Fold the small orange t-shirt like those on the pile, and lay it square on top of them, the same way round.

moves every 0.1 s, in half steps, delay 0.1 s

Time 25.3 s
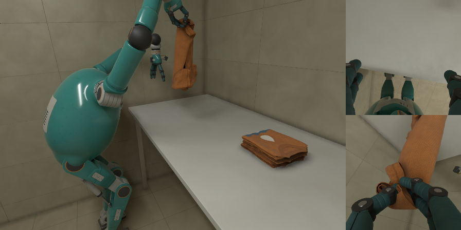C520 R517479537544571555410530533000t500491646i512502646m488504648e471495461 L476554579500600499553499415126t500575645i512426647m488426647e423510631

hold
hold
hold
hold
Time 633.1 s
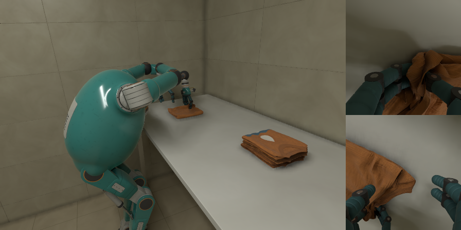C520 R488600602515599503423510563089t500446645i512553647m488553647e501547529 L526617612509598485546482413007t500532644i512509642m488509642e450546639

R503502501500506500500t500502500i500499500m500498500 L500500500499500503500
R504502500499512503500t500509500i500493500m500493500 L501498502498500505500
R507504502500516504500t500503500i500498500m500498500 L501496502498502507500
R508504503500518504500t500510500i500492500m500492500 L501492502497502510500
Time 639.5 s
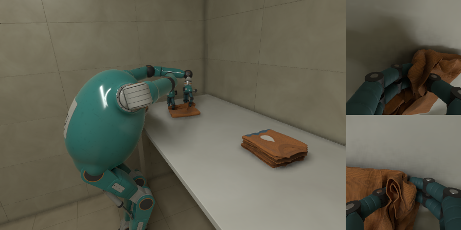C520 R496617604504600493471508596013t500484640i512514643m488514643e492557533 L526614612495591459547466418006t500532644i512509642m488509642e455551637

R499500498t500497503i500500502m500499502
R499502498t500497503i500500502
R501506497t500497502m500500501
R501504497498502501500t500496502i500500501m500500501
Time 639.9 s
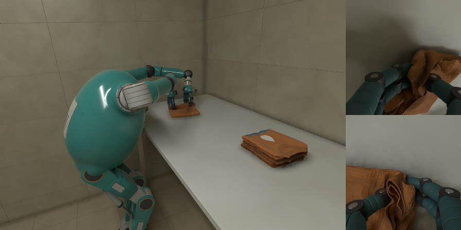C520 R496617604503600492471508595011t500485642i512513644m488513645e491557534 L526614612495591459547466418006t500532644i512509642m488509642e455551637

Rt500496502
R500504500500500500500t500496502
Rt500496502i500500501m500500501
hold
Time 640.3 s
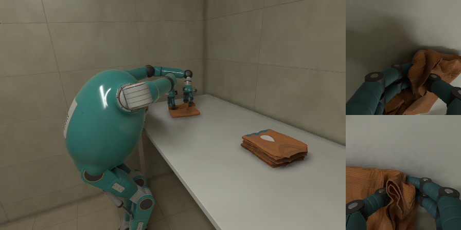C520 R496617603503600492472509596013t500483643i512514646m488513646e491557534 L526614612495591459547466418006t500532644i512509642m488509642e455551637

hold
hold
hold
hold
Rt500497502
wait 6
Rt500499501i500498499m500498499
Rt500507498i500492497m500492497
R500504500t500515494i500485494m500485494
Rt500521490i500482492m500481491
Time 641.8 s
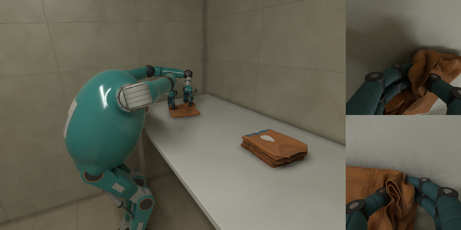C520 R496617603503600491472509596009t500485643i512511645m488511646e491557534 L526614612495591459547466418006t500532644i512509642m488509642e455551637

R500502500t500520491i500484493
hold
Rm500484493
Ri500485493
hold
Rt500519491
hold
hold
Ri500484493
hold
hold
Rm500483492
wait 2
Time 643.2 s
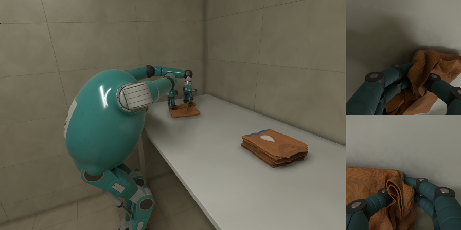C520 R496617603503600492472509596004t500487643i512508645m488509645e491557534 L526614612495591459547466418006t500532644i512509642m488509642e455551637

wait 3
R500498500 L500498500502500499500
R501492497501498497500 L502494499504500500500
R502488495503498497500 L502492499504500500500
R504484494503498497500 L501492497504502500500
R504480494501498497500 L503490497507502502500
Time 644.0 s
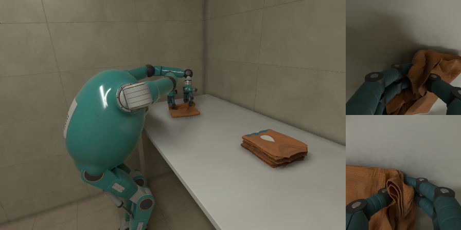C520 R496615603505600492471509595004t500487643i512508645m488508645e494557532 L526613611495592461547468418006t500532644i512509642m488509642e455550636

R503480492501498497500 L503488497507500502500
R505478490502498495500 L502486495507500502500
R505478490502498495500 L502486495507502502500
R505476490502498495500 L504484494507502502500
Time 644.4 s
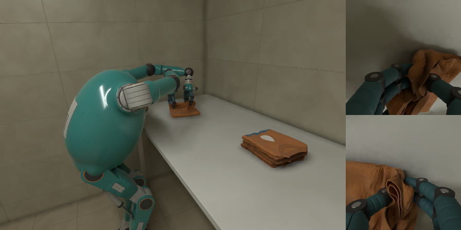C520 R497611601508600494470508595004t500487643i512508645m488508645e500555530 L527610611494594466547473416006t500532644i512509642m488509642e456548636

R505476490502498495500 L504484494509502501500
R505476490500498496500 L504482494509500501500
R506478487501498497500 L504482494508500499500
R505478485503496497500t500520490 L503482492508502499500
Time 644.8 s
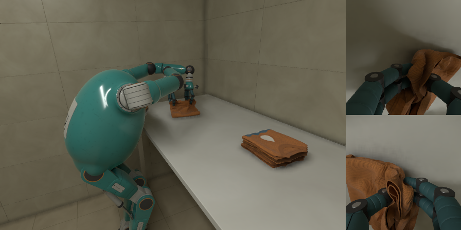C520 R498606599512599495469508595004t500487643i512508645m488508645e504553528 L527607610493596472546479414006t500532644i512509642m488509642e457545635

R507478484 L503480492507502497500
R505478485501498497500 L505480491507502497500
R505478485500498496500 L503480492506502498500
R505480485500496496500 L505480490506502498500
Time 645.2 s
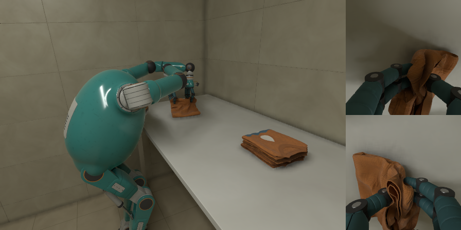C520 R500601595514599497467507594004t500487643i512508645m488508645e509551525 L528603608494597478545483412006t500532644i512509642m488509642e458542634

R505482485501498497500 L505480490507502497500
R504482483501498497500 L505480490507502497500
R505484485501498497500 L505480490506502498500
R505486485501498497500 L505482490506500498500
